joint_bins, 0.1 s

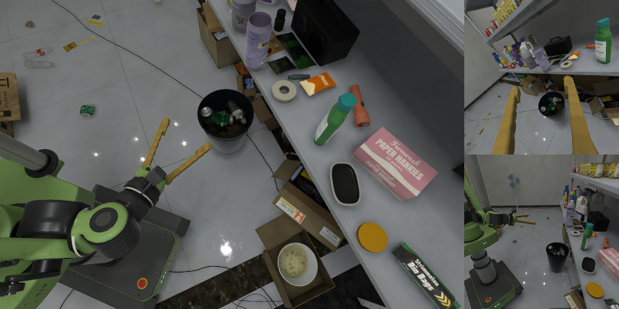R joints -23 15 163 70 66 112, 391 382 227, 5 95 -31, 96 -12 -24, 96. Torso joints 191. Camera 586 178 739, -13 35 -93, 94 35 0

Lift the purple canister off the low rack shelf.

117 132 126 121 118 133 255 128
